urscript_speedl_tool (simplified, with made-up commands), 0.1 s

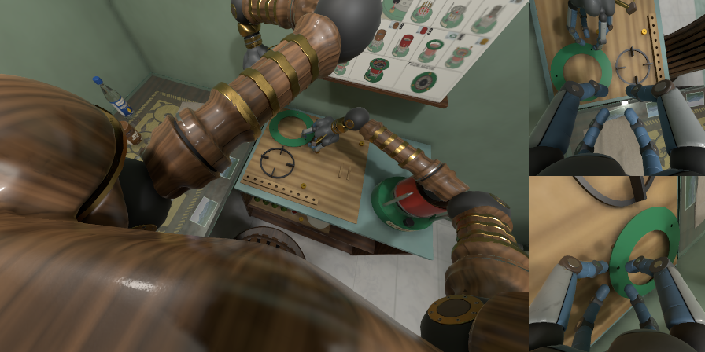R 238 737 559, -33 87 37, 11 -35 93, 50, tips 0 -35 179, 35 0 179, 0 34 179, -35 0 179. L 15 528 610, 28 90 -33, 23 -40 -89, 50, tips 0 35 179, 35 0 178, 0 -35 178, -35 0 178. Base. Camera 1557, 0 91 42, 100 0 0

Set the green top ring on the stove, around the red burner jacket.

right: speedl(in_tool([0.000, 0.000, 0.000, 0.00, 0.00, 0.00]), a=5)
right: rq_move(190)
right: set_thumb([0.000, 0.000, 0.000])
right: set_index([0.000, 0.000, 0.000])
right: set_middle([0.000, 0.000, 0.000])
right: set_ring([0.000, 0.000, 0.000])
left: speedl(in_tool([0.042, -0.186, 0.138, -0.07, 0.04, 0.42]), a=5)
left: rq_move(189)
left: set_thumb([0.000, 0.000, 0.000])
left: set_index([0.000, 0.000, 0.000])
left: set_middle([0.000, 0.000, 0.000])
left: set_ring([0.000, 0.000, 0.000])
set_base([0.000, 0.000, 0.00])
